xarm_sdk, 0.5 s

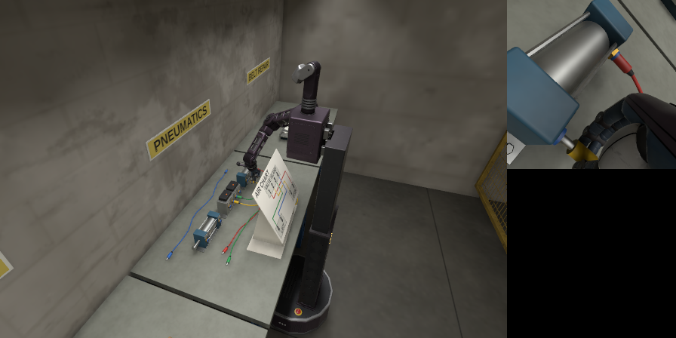R 394 -158 56, -9 29 -95, 1 -96 -29, 11, tips 12 25 105, 20 48 105, 6 49 105, -9 36 47, -18 35 43. Base. Camera -197 1148 1132, 34 -75 -56, -91 -41 0
arm.set_servo_cartesian([394.0, -158.0, 56.5, -162.8, 4.7, 1.8])
arm.set_gripper_position(111)
arm.move_thumb(11.7, 25.3, 105.1)
arm.move_index(19.8, 47.9, 105.3)
arm.move_middle(6.0, 48.9, 105.3)
arm.move_ring(-8.8, 35.8, 46.9)
arm.move_little(-18.1, 35.0, 43.0)
base.move(0.0, 0.0, 0.0)

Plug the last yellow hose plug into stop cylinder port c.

arm.set_servo_cartesian([401.1, -156.1, 57.5, -162.9, 4.7, 1.8])
arm.set_gripper_position(3)
arm.move_thumb(16.3, 54.3, 93.1)
arm.move_index(17.8, 34.9, 100.3)
arm.move_middle(3.9, 33.9, 97.3)
arm.move_ring(-8.8, 35.8, 47.9)
arm.move_little(-17.7, 35.0, 43.2)
